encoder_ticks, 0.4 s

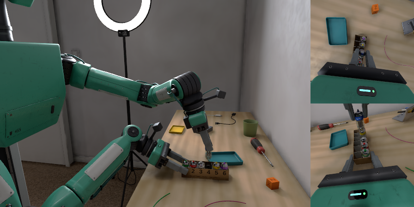R joints 30 0 -60 96 154 78 60, 591 98 28, 89 5 -46, 5 -100 0, 51. L joints 66 22 -63 89 -131 96 58, 669 91 114, 35 2 -94, 5 -100 0, 21. Torso joints 566. Camera 658 -572 410, -23 94 -23, 97 23 -3
2386,2052,1361,3144,3797,2933,2727,51,2795,2299,1330,3064,561,3140,2711,21,566

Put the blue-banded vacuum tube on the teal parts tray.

2386,2052,1360,3143,3796,2933,2727,50,2801,2304,1334,3062,568,3141,2701,18,566
